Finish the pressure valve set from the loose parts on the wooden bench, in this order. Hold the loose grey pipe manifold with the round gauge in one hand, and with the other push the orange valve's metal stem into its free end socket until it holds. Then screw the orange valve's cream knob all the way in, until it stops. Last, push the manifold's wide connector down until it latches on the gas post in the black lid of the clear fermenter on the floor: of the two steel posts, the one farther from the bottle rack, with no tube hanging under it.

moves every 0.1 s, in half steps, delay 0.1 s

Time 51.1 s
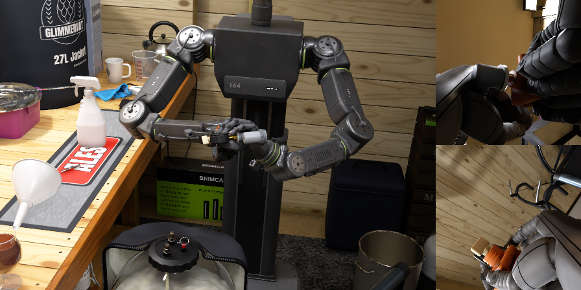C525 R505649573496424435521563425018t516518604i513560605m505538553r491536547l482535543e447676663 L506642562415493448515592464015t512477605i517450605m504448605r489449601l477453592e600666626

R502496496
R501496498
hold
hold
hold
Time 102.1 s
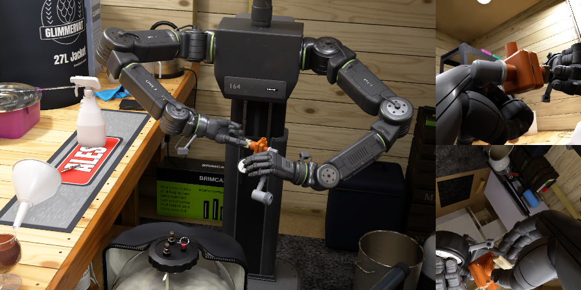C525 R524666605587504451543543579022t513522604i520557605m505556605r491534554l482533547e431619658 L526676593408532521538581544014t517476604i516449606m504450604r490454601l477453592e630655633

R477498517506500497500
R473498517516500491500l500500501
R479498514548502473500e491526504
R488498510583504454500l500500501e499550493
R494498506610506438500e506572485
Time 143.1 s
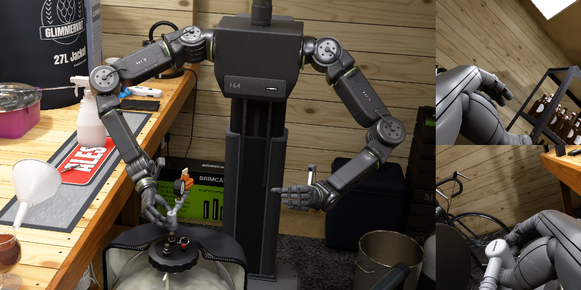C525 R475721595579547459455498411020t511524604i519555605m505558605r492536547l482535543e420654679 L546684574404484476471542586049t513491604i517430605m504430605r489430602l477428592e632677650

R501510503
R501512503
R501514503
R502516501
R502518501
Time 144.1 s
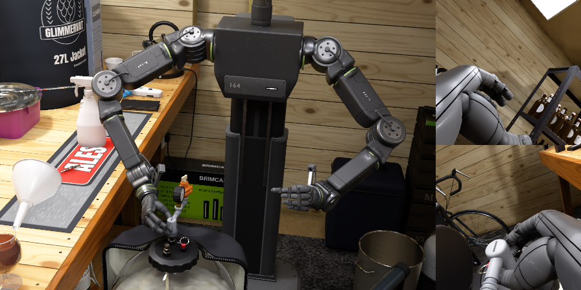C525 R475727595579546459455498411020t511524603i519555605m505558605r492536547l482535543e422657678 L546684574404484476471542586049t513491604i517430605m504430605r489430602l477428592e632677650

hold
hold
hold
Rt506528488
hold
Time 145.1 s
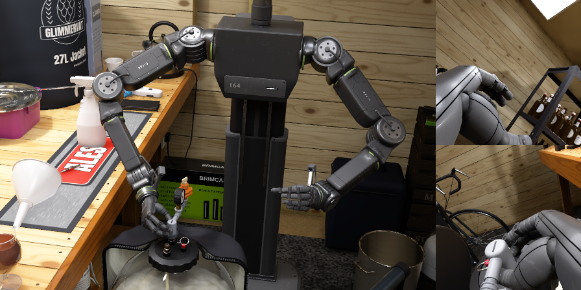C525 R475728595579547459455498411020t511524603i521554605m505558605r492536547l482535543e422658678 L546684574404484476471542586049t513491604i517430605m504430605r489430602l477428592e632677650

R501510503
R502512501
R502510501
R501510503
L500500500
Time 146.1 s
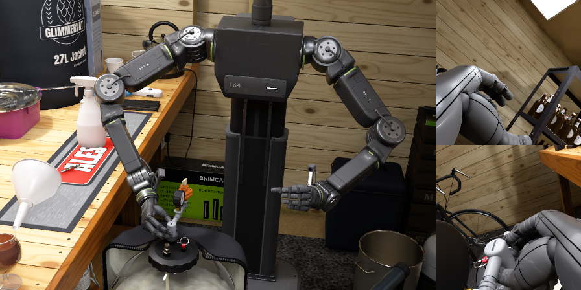C525 R475730595579546459455497411020t513524604i521554606m505558605r492536547l482535543e423659677 L546684574404484476471542586049t513491604i517430605m504430605r489430602l477428592e632677650

R501514503
hold
R501514503
hold
R503514504
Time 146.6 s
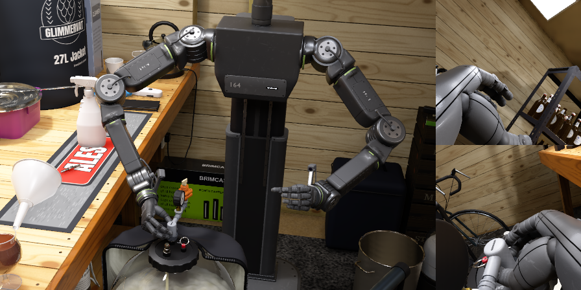C525 R475730595579546459455497411020t514524604i521554606m505558605r492536547l482535543e424660677 L546684575404484476471542586049t513491604i517430605m504430605r489430602l477428592e631677650

hold
hold
R502510505504500500500
R502506505
R502502505
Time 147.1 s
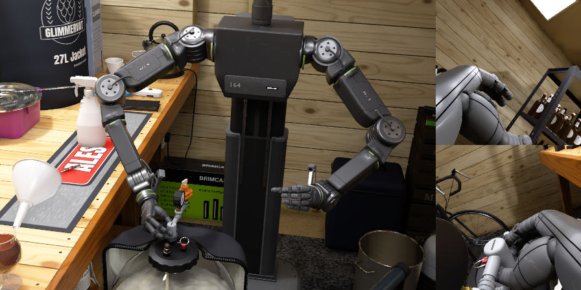C525 R475730595579546458455497411020t514524604i521555606m505558605r492536547l482535543e424660677 L546684575404484476471542586049t513491604i517430605m504430605r489430602l477428592e631677650

R502496505
R502492505
R502490505
hold
hold
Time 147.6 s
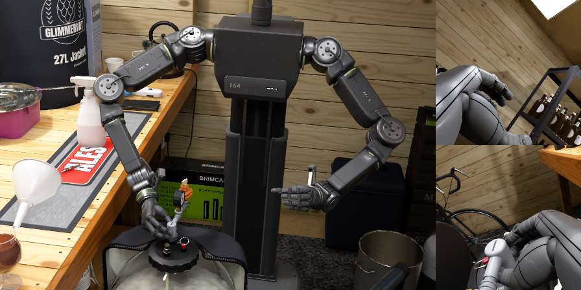C525 R475730595578547459455498411020t512524604i521555606m505558605r492536547l482535543e423659678 L546685574404484476471542586049t513491604i517430605m504430605r489430602l477428592e632677650

hold
Rm500481491
hold
hold
R500496500
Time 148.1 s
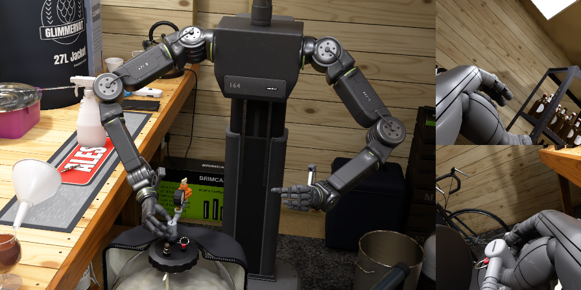C525 R475729595579547459455498411020t511524604i521554606m506558605r492536547l482535543e423659678 L546684574404484476471542586049t513491604i517430605m504430605r489430602l477428592e632677650

R500494500
hold
R501494503
Rt508537480i496477490
R501496503
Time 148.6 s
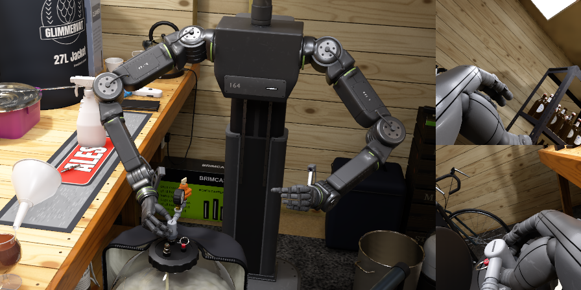C525 R475729595579547459455498411020t511524604i521554606m506558605r492536547l482535543e422658678 L546684574404484476471542586049t513491604i517430605m504430605r489430602l477428592e632677650

hold
hold
Rt509537480i501475489m499484493
hold
hold
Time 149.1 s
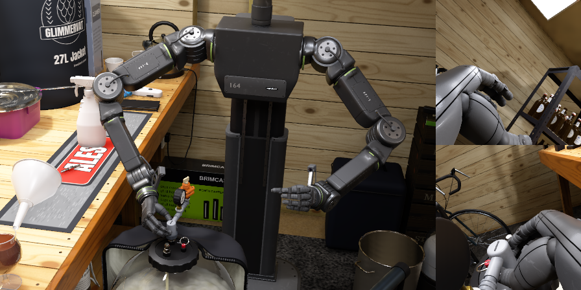C525 R475728595579547459455498411018t512524604i519555606m506556604r492536547l482535543e422658678 L546684574404484476471542586049t513491604i517430605m504430605r489430602l477428592e632677650

R501496503i495478490
R501494503
hold
R501494503
R501494503
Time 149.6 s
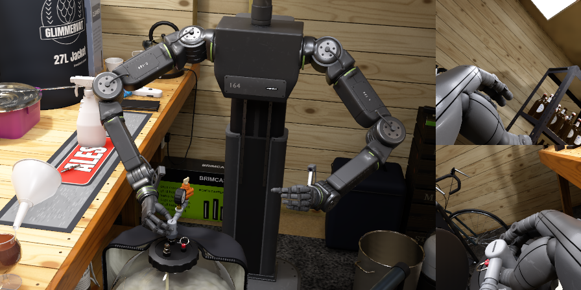C525 R475728595578547459455498411018t511524604i524553606m507556604r492536547l482535543e422658678 L546684574404484476471542586049t513491604i517430605m504430605r489430602l477428592e632677650

Rt510537479
hold
Rt511538479i492478490
hold
hold
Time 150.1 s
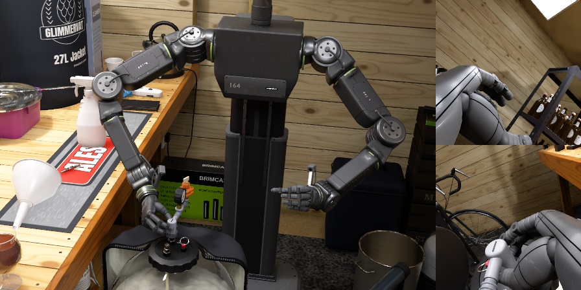C525 R475728595579547459455498411018t512524604i524553606m507556604r492536547l482535543e422658678 L546684574404484476471542586049t513491604i517430605m504430605r489430602l477428592e632677650

R501498503
R501496503
R501492503
R501486503
R501478503
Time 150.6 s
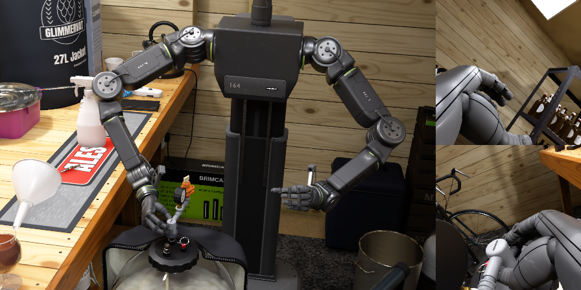C525 R475727595579547459455498411018t513524604i522554606m506556604r492536547l482535543e422657678 L546685574404484476471542586049t513491604i517430605m504430605r489430602l477428592e632677650

R501476503
R501478503499500497500
R501484503497500496500t510538479i495476490m498485494
R501494503497500494500
R501504503
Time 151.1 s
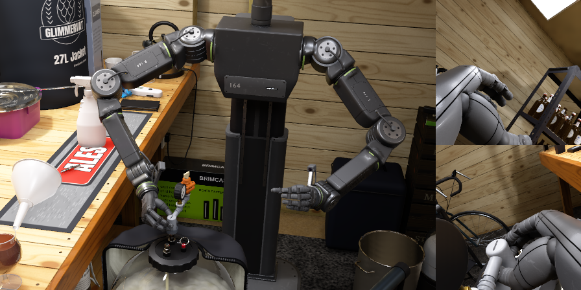C525 R475724595579546459455498411018t514524604i521554606m506555604r492536547l482535543e421656679 L546684574404484476471542586049t513491604i517430605m504430605r489430602l477428592e632677650

R502514501497500496500
R502520501t504537479i498474488m500488495
R501524503e512512486
R503528504t499535480m499490496
R503530504t496535481i497476490m499487495
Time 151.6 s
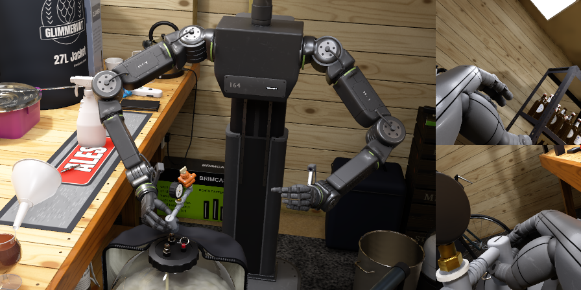C525 R475725595580543457454497411016t523526603i520555606m506553603r492536547l482535543e422658679 L546684575404484476471542586049t513491604i517430605m504430605r489430602l477428592e632677650

hold
R503530504
hold
hold
Rt489527485
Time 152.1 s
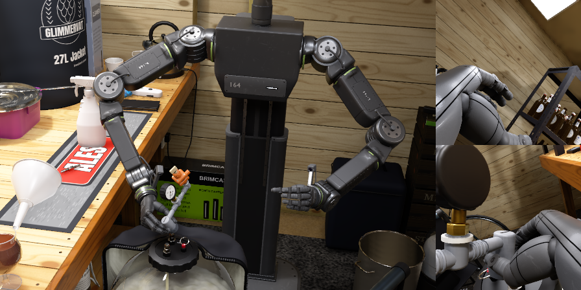C525 R475726594580542457454496411009t531533600i513555606m505554603r492536547l482535543e423658678 L546685574404484476471542586049t513491604i517430605m504430605r489430602l477428592e631677650

R507518508
hold
R507516508
R507514508
R507510508
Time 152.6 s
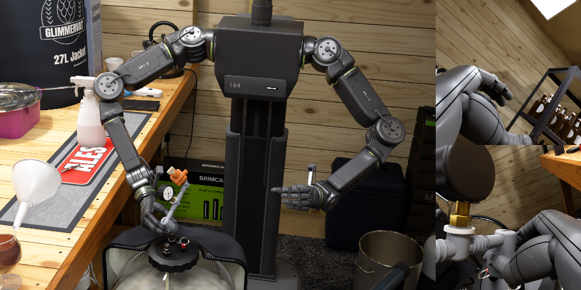C525 R475727594580542457454496411009t531533600i514555605m505554603r492536547l482535543e423658678 L546684574404484476471542586049t513491604i517430605m504430605r489430602l477428592e632677650

R507504508
R507498508
R507492508
R505488507
R505482507
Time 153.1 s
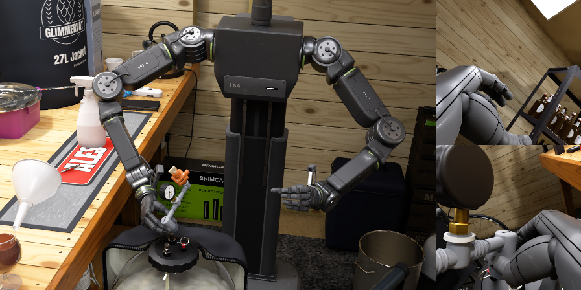C525 R475726594580543458454497411010t529533601i513555606m505554603r492536547l482535543e422658678 L546685574404484476471542586049t513491604i517430605m504430605r489430602l477428592e632677650

R506478506
R504476502t493529484m500486493
R502476501
R500478500
R499480502
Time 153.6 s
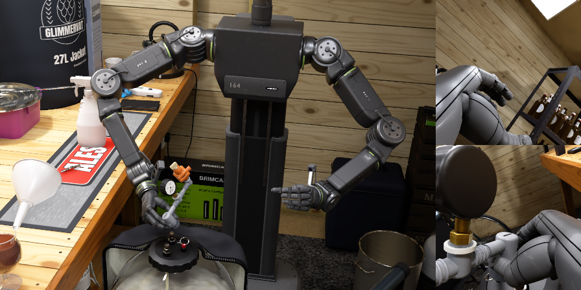C525 R475723595580543458455498411010t528531601i513554605m505554604r492536547l482535543e421656679 L546684574404484476471542586049t513491604i517430605m504430605r489430602l477428592e632677650

R501484503
R501488503
hold
Rt494529483i504478491
hold
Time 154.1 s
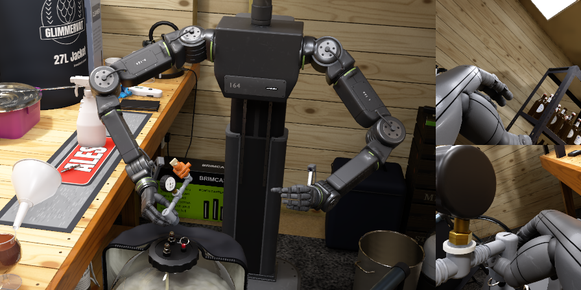C525 R475720595580543458455498411010t528531601i513554605m505554603r492536547l482535543e420654680 L546684574404484476471542586049t513491604i517430605m504430605r489430602l477428592e632677650

hold
R502498501499500502500
R502498501498500504500
R502498501495498509500t495531483
R502498501492496511500
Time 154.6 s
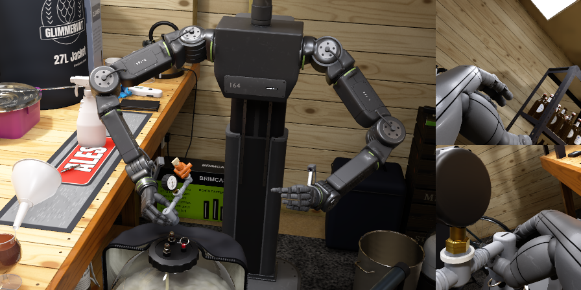C525 R475720595580544458455497411012t528530601i517554606m506554604r492536547l482535543e420654680 L546684574404484476471542586049t513491604i517430605m504430605r489430602l477428592e632677650

R504498502488494519500
R504498502486494522500
R504498502485494524500
R502498501485494524500t496531482m498486494
R502498501485492524500
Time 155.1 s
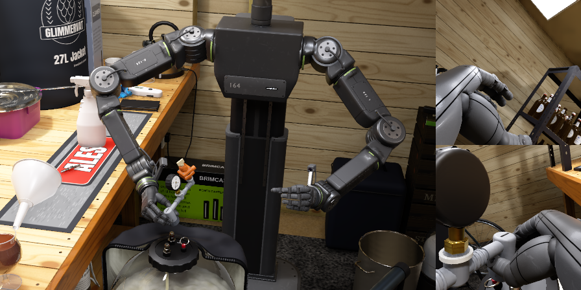C525 R475720595576549457458486410012t529530602i517554606m506554603r492536547l482535543e420654680 L546684574404484476471542586049t513491604i517430605m504430605r489430602l477428592e632677650

R501498503485492524500
R501498503485492524500
R503498504485492524500t495531482i499479492m500489495
R504498502484492526500
R504498502484494526500
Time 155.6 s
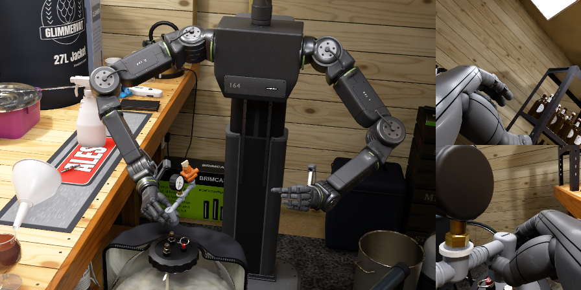C525 R475720595569557455467469411008t531532601i514553605m504552603r492536547l482535543e420654679 L546684574404484476471542586049t513491604i517430605m504430605r489430602l477428592e632677650

R502498501484494526500t493528484i504482493
R502500501484494526500
R502498501486494522500
R502498501487494520500i502480492
R502498501490494515500
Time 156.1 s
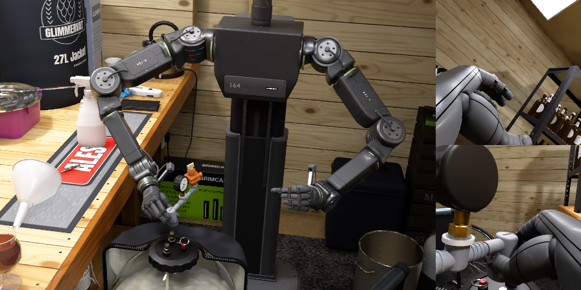C525 R475721594561563452477456413008t532532601i516553605m504552603r492536547l482535543e420655679 L546684574404484476471542586049t513491604i517430605m504430605r489430602l477428592e632677650

R501498503494496511500e503496490
Ri497478491
R501498503t493530482i496477490m500490496
hold
R502498501500500500500
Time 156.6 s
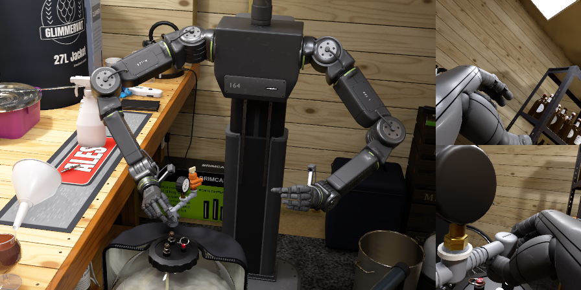C525 R475721594558564451481451415009t532531601i521552606m504552603r492536547l482535543e421654678 L546684574404484476471542586049t513491604i517430605m504430605r489430602l477428592e632677650

Rt494529483i500481492m500492497
Ri502482493
R501498503
hold
Rt495528484i499481491
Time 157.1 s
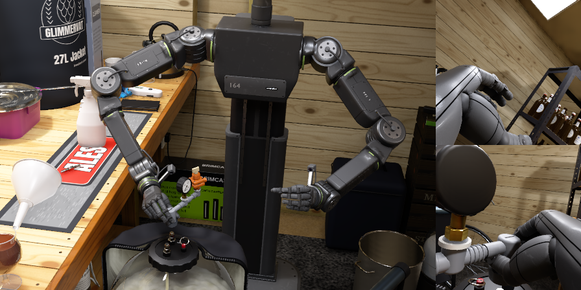C525 R475721594558564451481451415006t531532600i519551605m504551602r492536547l482535543e421654678 L546684574404484476471542586049t513491604i517430605m504430605r489430602l477428592e632677650

R501500503499498502500
R502502501498496504500t495529483i496480491
R503506499495492504500t496530483i493481491
R501508498494490506500i494482492
R504510497494488506500t498529482i499486494m500494498
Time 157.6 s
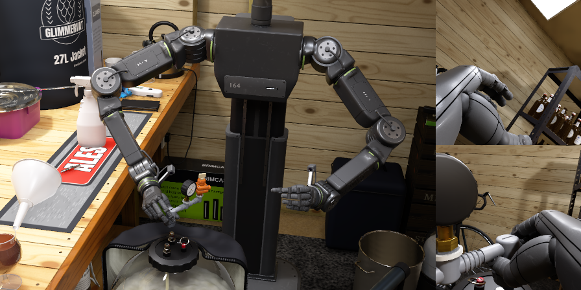C525 R476722594558565451484450415001t529534600i517547603m505548601r492536547l482535543e421654677 L546684574404484476471542586049t513491604i517430605m504430605r489430602l477428592e632677650

R504510497494488508500
R504510497494488508500t499527483i500487495m500498499
R501508498494490506500t499524485
R501504498497492505500t500523486i500484494m500493497
R502502501498494504500
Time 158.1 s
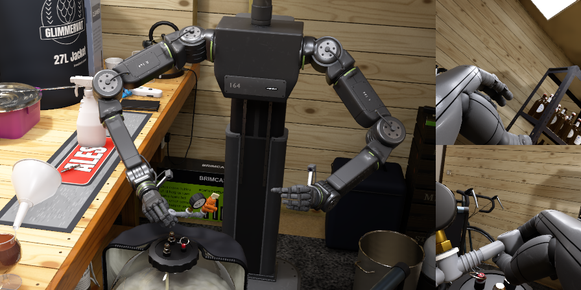C525 R476724593559566452493446416000t527540598i517548603m505548602r491536547l482535543e422655676 L546684574404484476471542586049t513491604i517430605m504430605r489430602l477428592e632677650

R502500501
Ri503487496
hold
Rt499522486i502485495
Ri499481492
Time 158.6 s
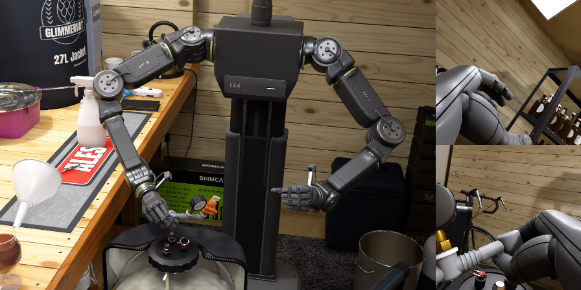C525 R476724593559566453496445417000t528539598i517548604m505546602r491536547l482535543e423655675 L546684574404484476471542586049t513491604i517430605m504430605r489430602l477428592e632677650

Ri498480491
Ri496479490
Ri497481491 Lt500505500i501495501m500497500r500505499l500502500
Lt500511501i502488501m500490501r501522490l502515499
Lt500517500i502484500m501484501r502535470l505535486
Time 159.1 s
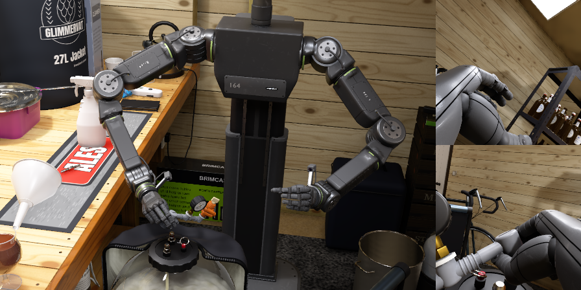C525 R476724593559566453496445417000t528538599i519547604m505547602r491536547l482535543e423655675 L546684574404484476471542586053t513493605i518427606m504429605r489433602l477429592e632677650

Lt500515499i502487499m501484500r502530459l505537467
Li501492498m501489499l502523461
Ll501506473
Ll500499488
Lr500500496l500499496
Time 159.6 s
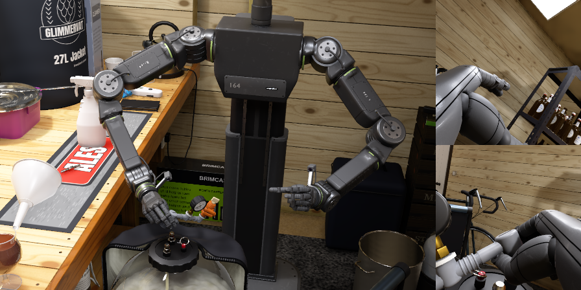C525 R476724593559566453496445417000t528538599i518547604m505547602r491536547l482535543e423655675 L546684574404484476471542586081t513510603i520413605m505411605r491467560l482468553e632677650

Lr500499496
Lt500492501i500503500m500503500
L500500504507500504500t500487501i500509500m500509500
L501504507516500508500t500485501i500511500m500512500
L502508510530498516500t499488500m500512500
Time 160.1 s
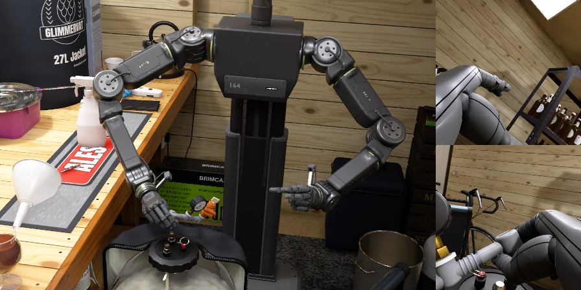C525 R476724593559566453496445417000t528538599i518547604m505547602r491536547l482535543e423655675 L546684574404484476471542586076t513504604i520416606m505414605r491466556l482467551e632677650

L501512514543496525500t499495500i500508499m501512500
L501516519560494532500t500495500i500505500m501505500
L500518521569494536500i500506500m500505500
L499518522576494540500t500494500i500502500m500501500l501500499e511514531
L497518523579494539500t501482498i500507500m500508499r500500498l501500498
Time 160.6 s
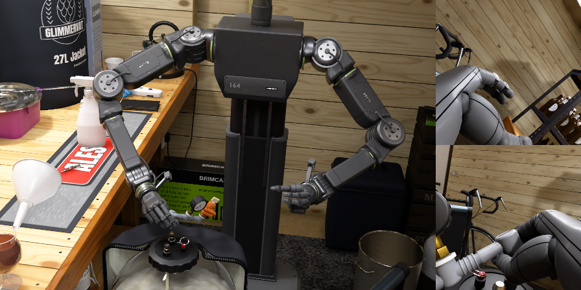C525 R476724593559566453496445417000t528538599i518547604m505547602r491536547l482535543e423655675 L546687576408477467464511593051t513492605i520429605m506428605r491466556l482467551e633680655

L494518524581494539500t500497500i500502500m500502500r500501500l501500500
Rt499523486i498482492m499493496 L493518526582494537500t500504500i500501500r500500501
L490518527583494535500r500500501l500500501
L490518528584494533500
Ri499483493 L488518527585494531500t500502500i500499500
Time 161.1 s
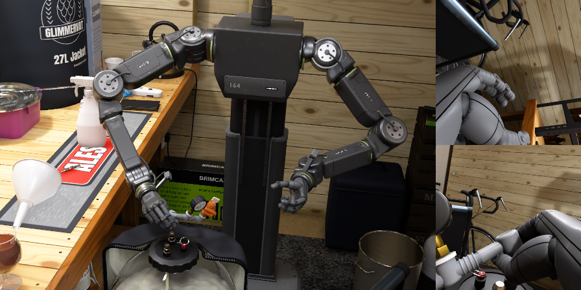C525 R476724593559566453496445417000t528538599i517547604m505546602r491536547l482535543e423655675 L545690580417477449466450579045t513489604i520432605m505431605r492466556l482467550e636678656

L488516527586494530500
L485514528586494530500
L482514529587494528500
L481512528587494528500
L481512528586492525500
